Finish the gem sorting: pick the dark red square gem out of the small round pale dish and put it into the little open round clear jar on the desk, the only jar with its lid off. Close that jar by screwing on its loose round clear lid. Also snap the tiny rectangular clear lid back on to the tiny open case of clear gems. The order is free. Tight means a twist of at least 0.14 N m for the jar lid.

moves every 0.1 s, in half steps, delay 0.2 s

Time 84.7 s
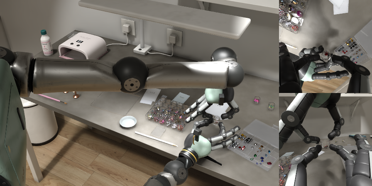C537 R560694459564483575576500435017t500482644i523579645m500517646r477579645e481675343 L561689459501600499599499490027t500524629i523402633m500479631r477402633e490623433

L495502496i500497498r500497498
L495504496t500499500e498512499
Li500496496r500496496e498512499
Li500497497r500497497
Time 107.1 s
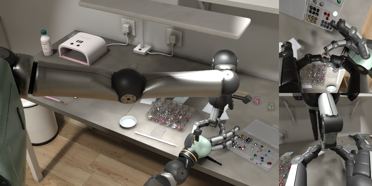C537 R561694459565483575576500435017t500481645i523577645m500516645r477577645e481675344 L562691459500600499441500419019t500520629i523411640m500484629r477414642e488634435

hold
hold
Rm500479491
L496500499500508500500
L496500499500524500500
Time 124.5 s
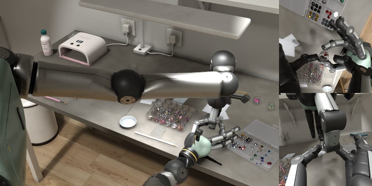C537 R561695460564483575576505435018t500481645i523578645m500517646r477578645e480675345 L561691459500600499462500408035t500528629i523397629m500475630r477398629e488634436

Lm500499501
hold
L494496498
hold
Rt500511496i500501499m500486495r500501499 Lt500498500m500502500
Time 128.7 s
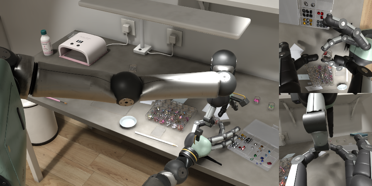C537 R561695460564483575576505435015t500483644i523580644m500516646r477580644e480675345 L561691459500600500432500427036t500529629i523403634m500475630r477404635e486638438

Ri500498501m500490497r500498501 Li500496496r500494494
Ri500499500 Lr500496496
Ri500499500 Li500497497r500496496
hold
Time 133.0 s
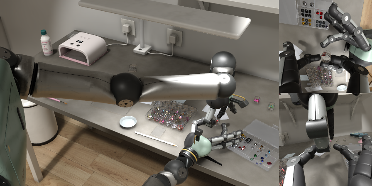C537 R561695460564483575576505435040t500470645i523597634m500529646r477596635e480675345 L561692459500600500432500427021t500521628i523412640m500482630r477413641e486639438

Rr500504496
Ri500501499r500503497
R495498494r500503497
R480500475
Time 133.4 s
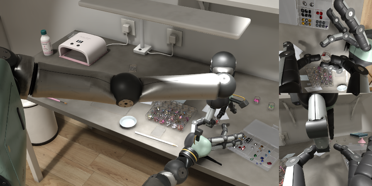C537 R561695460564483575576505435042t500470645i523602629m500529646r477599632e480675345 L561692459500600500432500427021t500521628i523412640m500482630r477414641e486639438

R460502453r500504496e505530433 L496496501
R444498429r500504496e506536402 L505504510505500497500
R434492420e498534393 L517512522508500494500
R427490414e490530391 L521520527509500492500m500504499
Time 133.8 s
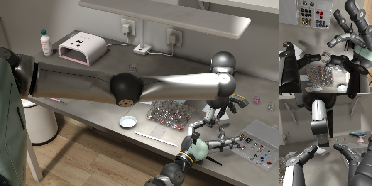C537 R555695453564483575576505435042t500470645i523602629m500529646r477599632e481680331 L561693459501600500432500427021t500521628i523412640m500482630r477414641e486639437

R427488414502500499500e486522398 L521524529509500492500t500496499i500496497m500505499r500502501
R427490416e484516404 L517534522509500492500i500497498m500506498r500504502
R427490416e479510408 L512540516509502490500t500495498i500498499m500507497r500505503
R427490414e476506412 L509544513509502492500i500499499m500508497r500505503
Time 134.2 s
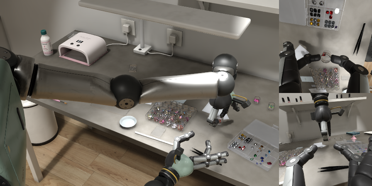C537 R538693433565483575576505435042t500470645i523602629m500529646r477599632e478686308 L567699466506600506433509427021t500520629i523412641m500482630r477415641e486640436

R434488420 L505540510507500492500t500495497m500508496r500504502
R460492453 L501524504r500503502
R486496485 Lt500495498i500503502m500507497r500503501
Lt500497499i500505503m500504499r500501501
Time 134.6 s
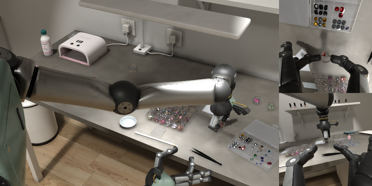C537 R525692418564483575576505435042t500470645i523602629m500529646r477599632e473686292 L569707468511599510433515428020t500520628i523411640m500483630r477420644e484645435

Li500503501m500503499r500498499
Li500499499r500495497
R499498498500500500500 Li500498499r500494497
L498504499502500501500i500500499
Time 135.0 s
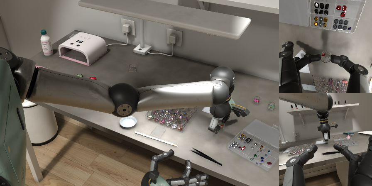C537 R525692418564482575576505435042t500470645i523602629m500529646r477599632e473686292 L569707468511599511433515428021t500520629i523416642m500482630r477421645e484646435

L499516502
L498520501i500500499r500498499
L498516501
L498512501
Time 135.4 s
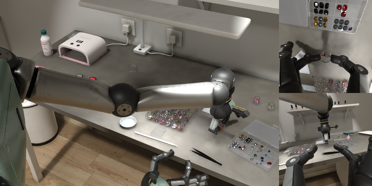C537 R525692418564483575576505435042t500470645i523602629m500529646r477599632e473686292 L569710469511599511433516428021t500520629i523415641m500482630r477415642e484645435

L498506499
L496502499
hold
hold
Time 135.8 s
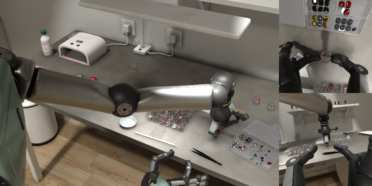C537 R525692418564483575576505435042t500470645i523602629m500529646r477599632e473686292 L570712469511599511433516428021t500520629i523414640m500482630r477414641e484646435

hold
hold
hold
L498498501
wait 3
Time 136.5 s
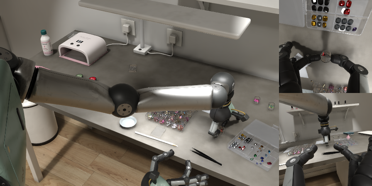C537 R525692418564482575576505435042t500470645i523602629m500529646r477599632e473686292 L570713469511599511433516428021t500520629i523414640m500482630r477414641e484646435

L496498499
L496500499
hold
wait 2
Lt500499499m500502499
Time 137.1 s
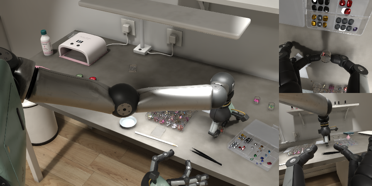C537 R525692418564482575576505435042t500470645i523602629m500529646r477599632e473686292 L570713469511599511433516428022t500521629i523414640m500481630r477414641e484646435

Lt500501500m500501500
Lm500499500
Lt500501500
Lt500501500m500499500
Lt500502500m500499500
Lt500504500m500496500
hold
Li500495497r500495497
Li500491495m500499500r500489493
Li500490494r500487491
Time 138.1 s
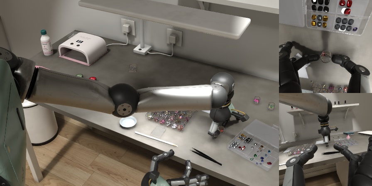C537 R525692418564482575576505435042t500470645i523602629m500529646r477599632e473686292 L570713469511599511433516428030t500525628i523413640m500477630r477413641e484646435

Li500491494r500490492
Li500492494
Lr500496496
Lr500493494
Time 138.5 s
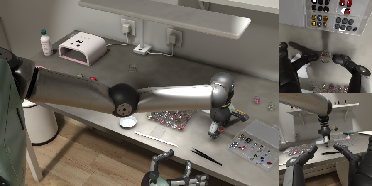C537 R525692418564482575576505435042t500470645i523602629m500529646r477599632e473686292 L570713469511599511433516428031t500526628i523401633m500477630r477403634e484646435

Li500499499
hold
L496490499t500503500m500496500r500498498
L496474499t500507500i500499499m500493500
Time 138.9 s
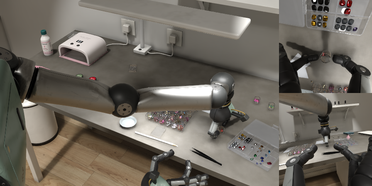C537 R525692418564482575576505435042t500470645i523602629m500529646r477599632e473686292 L570713469511599511433516428031t500526629i523398630m500477630r477397629e484646435

L496460499500504500500t500508501m500492500
L493454496502512501500
L471462500506526502500
L438478507510540503500
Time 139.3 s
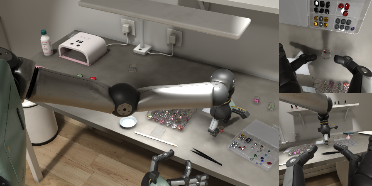C537 R525692418564482575576505435042t500470645i523602629m500529646r477599632e473686292 L570707469511599511431516429043t500531629i523397629m500470631r477397629e484646435

L416490509512550501500t500501500
R498498501 L412496508512554501500e412588589
L411500505512554503500e400580587
L409498505511554505500e396568570
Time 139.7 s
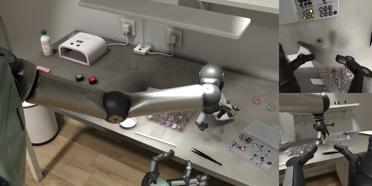C537 R525692418564482575576505436042t500470645i523602629m500529646r477599632e473686292 L557703470515598515413521456048t500534629i523397629m500468631r477397629e469663449

L409498505511554505500e401558546
L409502505512554508500e408548536
L412506503514554510500e416536532
L414510502513554514500e423526530
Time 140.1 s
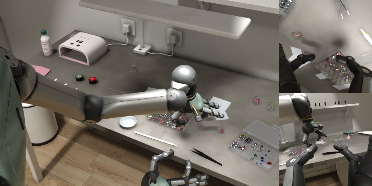C537 R525692418564482575576505435042t500470645i523602629m500529646r477599632e473686292 L536703471519597517402520501048t500534629i523397629m500468631r477397629e447677461

L416512501512552516500
L415514500514552517500
L431510501513542512500
L463504500507522506500
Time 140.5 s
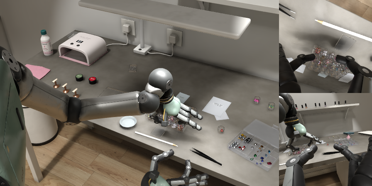C537 R525692418564483575576505435042t500470645i523602629m500529646r477599632e473686292 L520706471517597519407510536048t500534629i523397629m500468631r477397629e430681467

hold
L501500498
hold
hold
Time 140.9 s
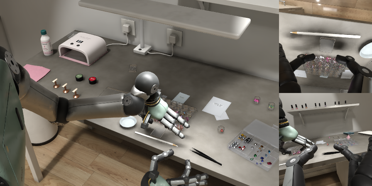C537 R525692418564483575576505435042t500470645i523602629m500529646r477599632e473686292 L513707471517596520413504550048t500534629i523397629m500468631r477397629e425682468

hold
L501498498
hold
hold
hold
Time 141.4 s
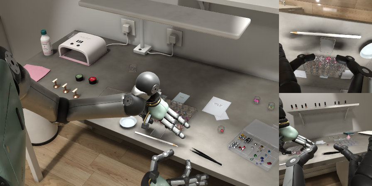C537 R525692418564483575576505435042t500470645i523602629m500529646r477599632e473686292 L513707471516597520413504549048t500534629i523397629m500468631r477397629e425682468

L496516499495506503500
L492534500490512505500
L494534498490508507500
L496526499492502506500
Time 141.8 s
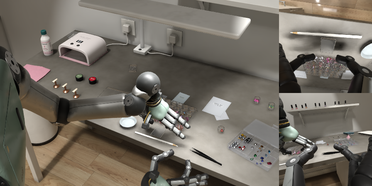C537 R525692418564483575576505435042t500470645i523602629m500529646r477599632e473686292 L513710471515597517415504552048t500534629i523397629m500468631r477397629e425685464

L498518499494500505500
L499514498
hold
L499506498
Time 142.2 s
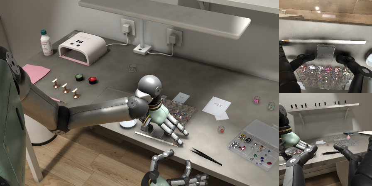C537 R525692418564483575576505435042t500470645i523602629m500529646r477599632e473686292 L512715471512599511416504554048t500534629i523397629m500468631r477397629e426686461

L499504498498500499500
L499504498
hold
Lt500496502m500502500
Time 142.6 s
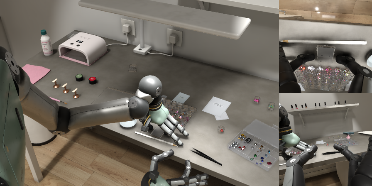C537 R525692418564482575576505435042t500470645i523602629m500529646r477599632e473686292 L512715471512599511416504554048t500534628i523397629m500468631r477397629e426686460

L499502498t500493501m500505500
Lm500509500
Lt500495501m500505500
Lt500496501m500505500
Lt500500501i500501501m500502499r500501501
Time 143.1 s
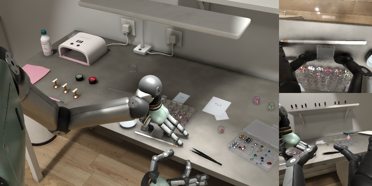C537 R525692418564483575576505435042t500470645i523602629m500529646r477599632e473686292 L512715471512599511416504554037t500529628i523397629m500473631r477397629e426686460

Lt500498500i500503503m500505498r500504504
L499502498i500505505r500506505
Lt500497499i500505505m500505498r500506505
Li500505504r500505504
Lm500505499r500505504
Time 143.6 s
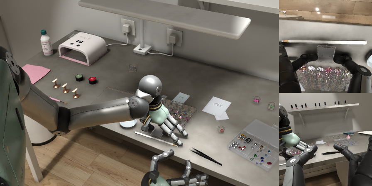C537 R525692418564483575576505435042t500470645i523602629m500529646r477599632e473686292 L512715471512599511416504554035t500528628i523401632m500475630r477402633e426686460

L499500498
L498496499502500501500
L498492499
L498488499504500499500
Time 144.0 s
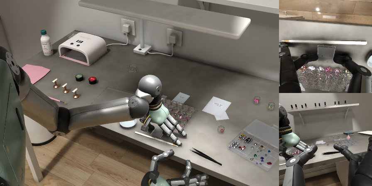C537 R525692418564483575576505435042t500470645i523602629m500529646r477599632e473686292 L512715471512599511416505554034t500528628i523404635m500475630r477407637e426686460

L498484499505500497500t500496499i500502501m500506498
L499480498507500496500t500495499i500501501m500507498r500502501
L499480498507500496500t500494498i500501501m500508497r500503502
L499488498i500501500m500509497r500505503
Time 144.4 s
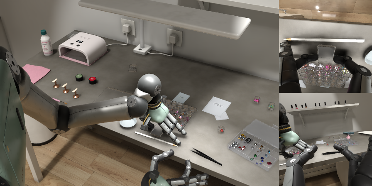C537 R525692418564483575576505435042t500470645i523602629m500529646r477599632e473686292 L512712471514598514416504554034t500527629i523409639m500475630r477408638e425685463

Li500501501r500506504
hold
Li500504503r500505503
L498494499502500499500i500503502r500502501
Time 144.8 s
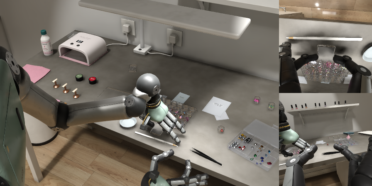C537 R525692418564483575576505435042t500470645i523602629m500529646r477599632e473686292 L512711471515598516416504554034t500527629i523410639m500475631r477414642e425685464

L496474501510500495500i500501501
L491454508515498490500r500501500
L484454541515494490500
L478466577509488492500r500503501
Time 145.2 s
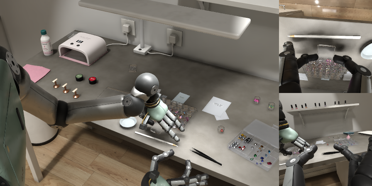C537 R525692418564482575576505435042t500470645i523602629m500529646r477599632e473686292 L511704473519595523415504553034t500527629i523412641m500475631r477416643e423683469

L476476597504484495500r500504502e482490520
L477482600501484496500e491490516
L477488600500484500500r500504502
L476494597498484501500
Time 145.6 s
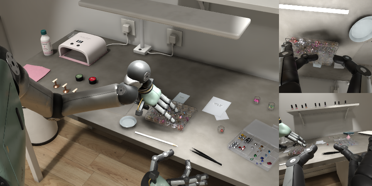C537 R525692418564483575576505435042t500470645i523602629m500529646r477599632e473686292 L506700494520594528410506544034t500527629i523411640m500475631r477420644e419680473

L475494599495484503500
L473496598493484502500
L476494597495484503500
L475494599495482503500
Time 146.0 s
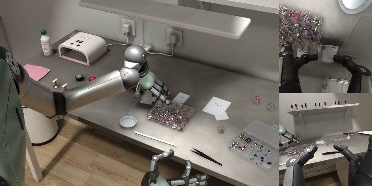C537 R525692418564483575576505435042t500470645i523602629m500529646r477599632e473686292 L501700516515596525406506532034t500527629i523411640m500475631r477422645e421680473

L475496599495482503500e532478518
L475496599496484501500e536472519
L476496597496486501500
L474498597495486503500
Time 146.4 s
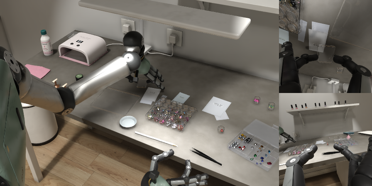C537 R525692418564483575576505435042t500470645i523602629m500529646r477599632e473686292 L497700536511597523402506521034t500527629i523411640m500475631r477422645e428675477

L473498598495486503500
L473498598496488501500
L473500600498488501500
L473500598498488501500
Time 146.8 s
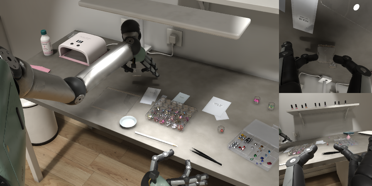C537 R525692418564483575576505435042t500470645i523602629m500529646r477599632e473686292 L491700560507598518401505510034t500527629i523411640m500475631r477422645e438666481

L477498587498490501500
L482498570498492501500
L487498550500492500500
L490496535
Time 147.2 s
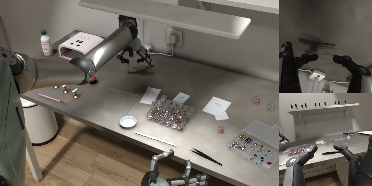C537 R525692418564483575576505435042t500470645i523602629m500529646r477599632e473686292 L487701576504599515400504504034t500527629i523411640m500475631r477422645e446649490

L494494515501498498500
L497494503m500507498
L498494499502500501500t500496499i500499499m500505499r500499499
Lt500497499i500497498m500504499r500495498
